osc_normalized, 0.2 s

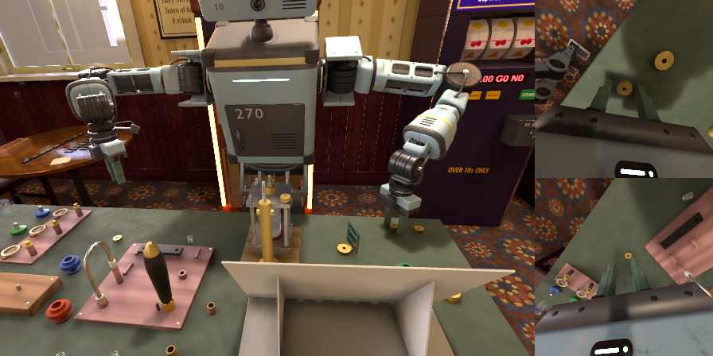R 346 -419 962, 0 0 -100, 53 85 0, 26. L 283 414 777, 0 0 -100, 87 50 0, 42. Base. Camera 1042 137 1346, -87 -13 -47, -12 99 -5

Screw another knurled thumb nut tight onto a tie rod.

[0.000, 0.000, 0.000, 0.000, 0.000, 0.000, 0.53, -0.003, 0.005, -0.002, 0.000, 0.000, 0.000, 0.97, 0.000, 0.000, 0.000]
